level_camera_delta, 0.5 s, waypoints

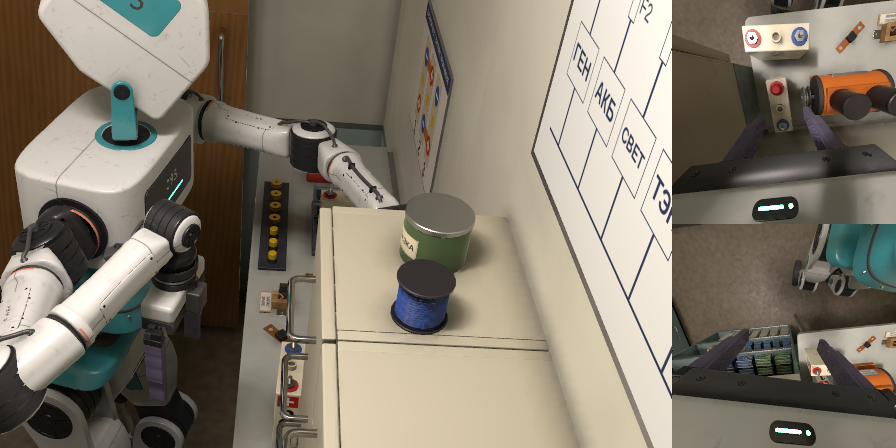R -158 965 938, 0 100 0, 23 0 97, 128. L 164 1044 1089, -1 100 0, -8 -1 100, 72. Base. Camera 1253, 5 59 81, 100 -9 0

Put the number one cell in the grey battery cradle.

R500500500500500500500 L502511490499500499500
